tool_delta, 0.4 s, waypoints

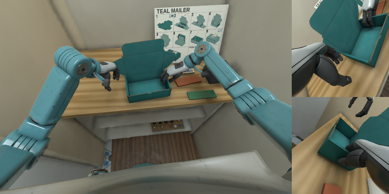R 133 520 433, -7 100 -1, -100 -7 0, 6, tips 14 60 120, 21 79 126, 4 83 125. L -147 423 353, 0 100 -1, -32 -1 -95, 52, tips 15 -13 125, 21 -80 125, 4 -80 125. Base. Head -8 57. Camera 1395, 0 84 55, 100 0 0

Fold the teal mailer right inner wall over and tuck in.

R503501498500500500494t501508496i499496499m500497499 L500503499500500500501t500500500i500500500m500500500 B498501500 E501500
